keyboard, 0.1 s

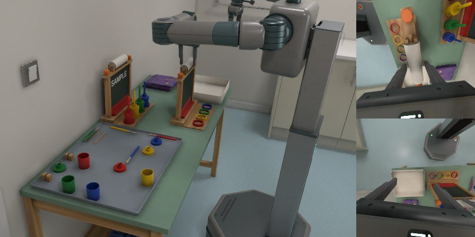R 351 482 2059, 0 100 0, -46 0 -89, 128. L 87 600 1845, 7 97 25, -96 0 29, 62. Base. Camera 1671, 3 46 89, 100 -6 0

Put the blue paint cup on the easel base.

L> a4 r12 s10 q2
